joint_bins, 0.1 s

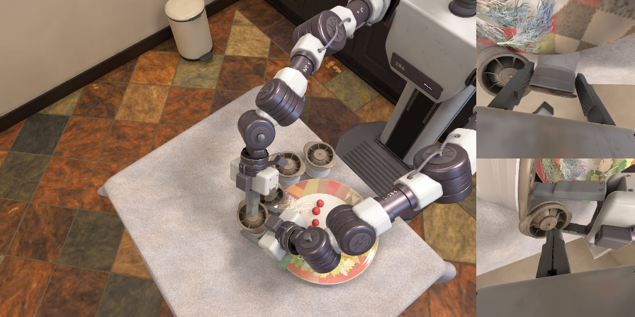R joints 111 -8 -127 32 -40 41 143, 767 59 952, 41 40 -82, -31 90 29, 0. L joints 100 13 -127 33 -10 62 89, 762 63 902, 19 -74 -64, 97 25 0, 75. Torso joints 553. Camera 898 319 1771, -21 -44 -87, -81 58 -9

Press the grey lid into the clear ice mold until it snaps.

128 127 128 127 128 129 128 1 128 128 128 128 128 128 128 173 128
